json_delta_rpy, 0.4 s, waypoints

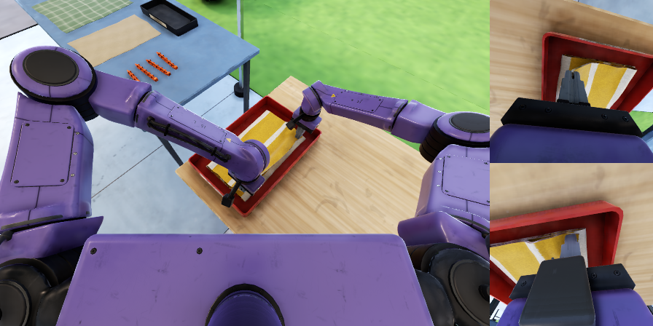R 552 -227 26, 0 0 -100, -67 -74 0, 0. L 300 1 95, 4 5 -100, 67 74 6, 3. Base. Head 0 64. Camera 111 0 662, 44 0 -90, 0 -100 0

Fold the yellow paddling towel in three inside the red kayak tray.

{"right": {"position": {"x": -0.1, "y": -0.9, "z": -3.8}, "rotation": {"roll": -0.1, "pitch": 0.2, "yaw": 0.0}}, "left": {"position": {"x": 2.9, "y": 2.9, "z": 11.0}, "rotation": {"roll": -2.4, "pitch": 2.0, "yaw": 0.4}, "grip": 0.00}, "base": {"forward": 0.2, "left": 0.0, "turn_left": 0.0}, "head": {"pan": 0.0, "tilt": -0.1}}
